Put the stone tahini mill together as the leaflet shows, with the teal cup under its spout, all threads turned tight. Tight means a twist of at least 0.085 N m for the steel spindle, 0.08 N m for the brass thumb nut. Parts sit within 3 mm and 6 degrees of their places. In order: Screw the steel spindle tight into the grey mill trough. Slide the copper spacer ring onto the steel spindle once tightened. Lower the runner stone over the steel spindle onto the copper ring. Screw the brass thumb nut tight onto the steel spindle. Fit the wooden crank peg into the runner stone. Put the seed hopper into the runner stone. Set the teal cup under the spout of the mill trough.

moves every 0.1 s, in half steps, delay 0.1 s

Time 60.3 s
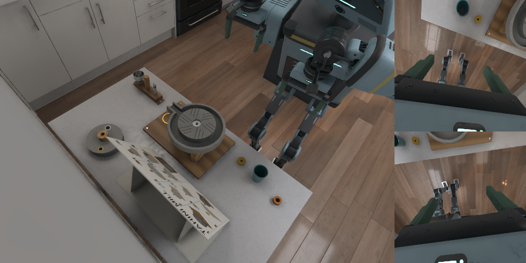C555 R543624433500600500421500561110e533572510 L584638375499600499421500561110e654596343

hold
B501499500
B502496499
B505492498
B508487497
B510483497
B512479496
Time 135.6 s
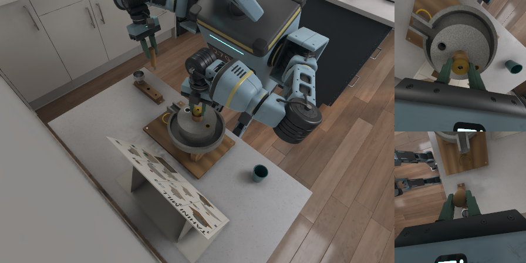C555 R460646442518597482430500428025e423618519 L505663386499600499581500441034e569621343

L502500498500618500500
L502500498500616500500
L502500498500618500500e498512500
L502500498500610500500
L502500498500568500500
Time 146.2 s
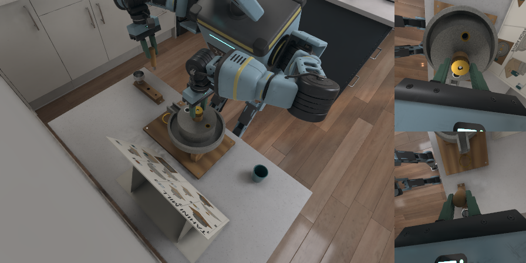C555 R460646442518597482430500428025e423617519 L505663386499600500429499429043e573601348

L500500500500514500487
L500500500500530500500e500504498
L500500500500564500500
L500500500500600500500e499516494
L500500500502616500500
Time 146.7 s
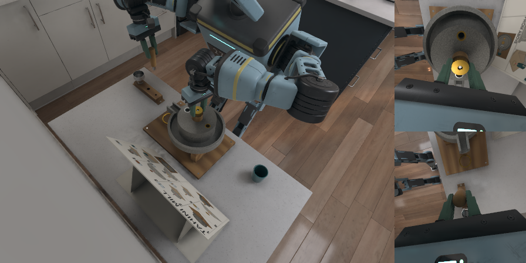C555 R460646442518597482430500428025e423617519 L505663385499600500409499459034e572603347

L502500500500618500500e499518494
L502500500500618500500
L502500500500618500500
L502500500502618500500e499520494
L502500500500618500500
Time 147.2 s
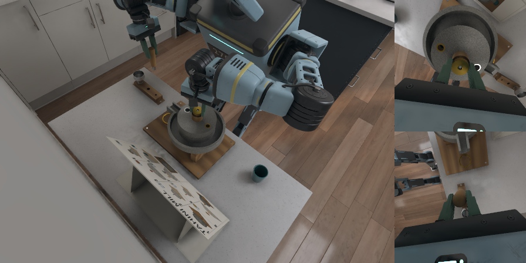C555 R460646442518597482430500428025e423617519 L505663385499600500422499562034e571609345

L502500500500618500500
L502502500500618500500e501518494
L502500498500618500500
L502500498500618500500
L502500498500620500500e498514498
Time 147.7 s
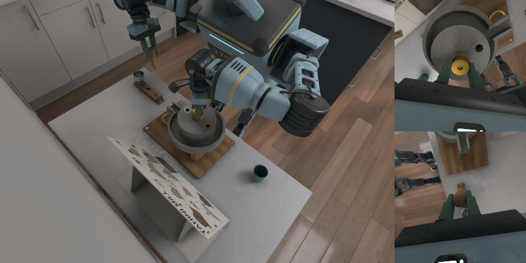C555 R460646442518597482430500428025e423617519 L505663386499600500520500598034e570614344

L502500498500618500500
L502500498500618500500
L502500498500618500500e498512498
L502500498500618500500
L502502498500618500500
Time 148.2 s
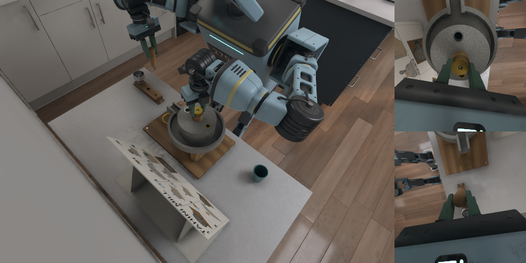C555 R460646442518597482430500428025e423618519 L505663386499600500593501536034e570617344

L502502498500618500500e500512498
L502502498500618500500
L500502498500618500500
L500502498500620500500
L500502498500618500500e500510498
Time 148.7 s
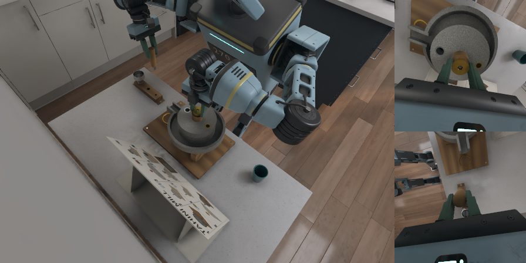C555 R460646442518597482430500428025e423617520 L505663386499600500574500433034e569621343

L500502498500618500500
L500502498500618500500
L500502498500610500500
L500502498500570500500
Le500496500
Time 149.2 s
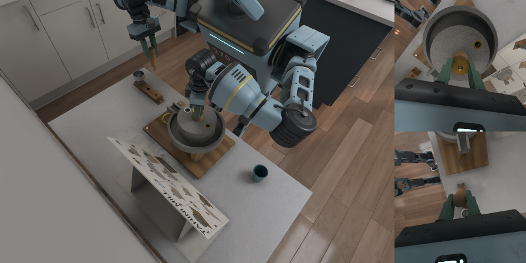C555 R460646442518597482430500428025e423617519 L505663386499600500476499403034e568625343

hold
L500500500500500500500
L500500500500498500510
L500500500500488500509
L500500500500472500500e506488499
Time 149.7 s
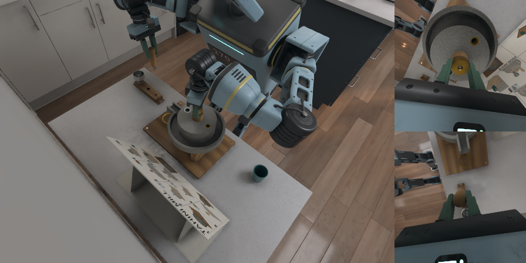C555 R460646442518597482430500428025e423618519 L505663385499600500466499406039e568625343

L500500500500434500500e510470500
L500500500500398500500e508466501
L500502500500384500500
L500498500500382500500e504484501
L500498500500380500500
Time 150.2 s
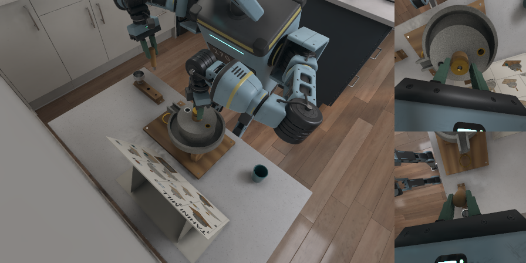C555 R460646442518597482430500428025e423618519 L505664385499600500543500410043e570619344

L500500500500378500500e504484503
L500500500500380500500
L500500500500380500500e501480504
L500502500500380498500
L500500500500380498500
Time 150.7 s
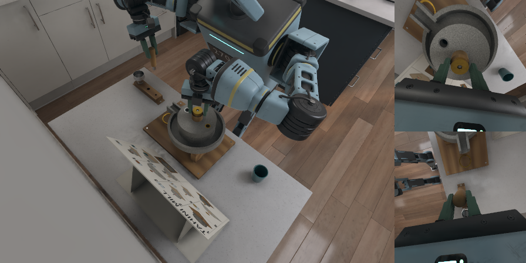C555 R460646442518597482430500428025e423617519 L505664385499600500600501500043e571614344

L500500500500380500500e503478505
L500498500500380500500
L502498500500384500500e500496502
L500500500500388500500
L500502500500388500500
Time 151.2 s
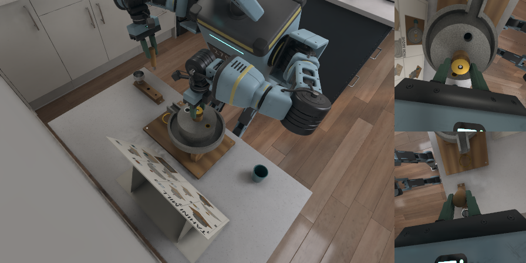C555 R460646442518597482430500428025e423617519 L505663385499600500554501584043e571611345

L500500500500386498500e503478505
L500500500500420498500
L500498500500468500500
hold
L500500500
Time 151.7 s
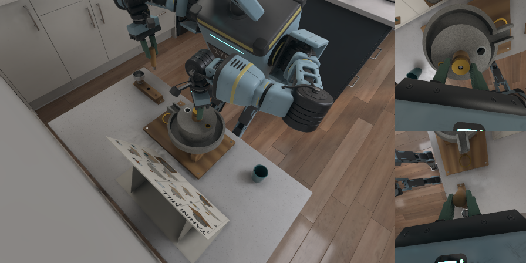C555 R460646442518597482430500428025e423617519 L505664385500600500480500598043e572608345

L500500500500500500500
hold
L500500500500504500487
L500500500500516500500
L500500500500538500500
L500500498500574500500
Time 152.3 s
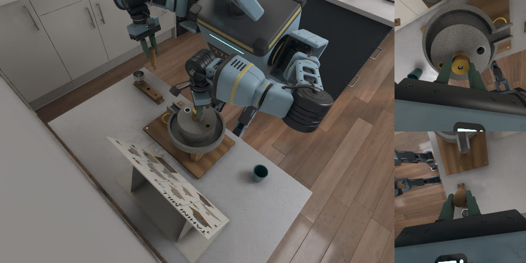C555 R460646442518597482430500428025e423617519 L505664386500600500489500599034e571609345

L500500498500602500500e499516496
L500500498500614500500
L500500500500616500500e499516496
L500500500500616500500
L500500500500616500500e501512496
